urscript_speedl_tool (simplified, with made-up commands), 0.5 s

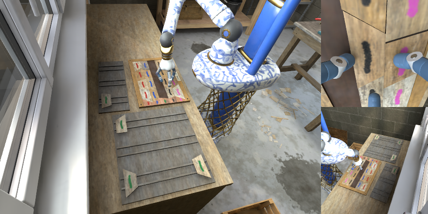R 116 760 868, 13 98 -17, 94 -18 -29, 62, tips 0 -36 146, 31 17 146, -39 22 147. Base. Camera 781, 7 76 65, 100 -10 0

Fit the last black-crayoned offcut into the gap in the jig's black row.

speedl(in_tool([-0.006, -0.009, -0.002, 0.00, 0.00, 0.00]), a=5)
rq_move(143)
set_thumb([0.000, -0.004, 0.002])
set_index([0.000, 0.000, 0.000])
set_middle([0.000, 0.000, 0.000])
set_base([0.000, 0.000, 0.000])
